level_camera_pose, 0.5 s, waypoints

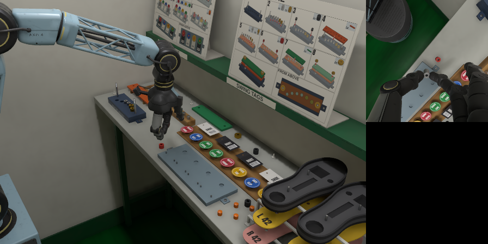R -77 677 1093, -6 99 9, 35 -6 94, 11, tips 0 -19 175, 30 97 176, 0 15 178, -30 105 172. Base. Camera 783, 0 51 86, 100 1 0
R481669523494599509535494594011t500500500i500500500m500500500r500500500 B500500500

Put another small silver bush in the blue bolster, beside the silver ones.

R454664566487598512537494593000t500506498i500501500m500491497r500503498
